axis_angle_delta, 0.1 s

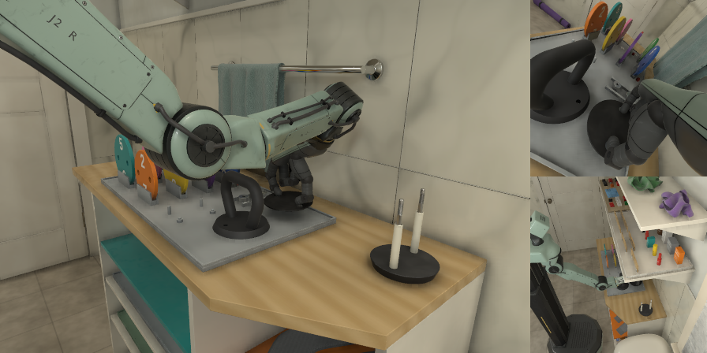R 654 256 46, 0 -1 -100, -18 98 -1, 34, tips 21 19 134, 21 92 134, 8 52 80, -13 49 71. Base. Camera 224 -427 345, 45 84 -29, 88 -47 1

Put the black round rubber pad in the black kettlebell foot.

position: 0.0 0.0 0.0; rotation: -0.15 0.97 0.18 0.2; gripper: 1.9; thumb: 0.0 1.2 -0.3; index: 0.2 -1.1 -0.3; middle: 0.0 0.0 -0.3; ring: 0.0 0.0 -0.2
base: 0.0 0.0 0.0
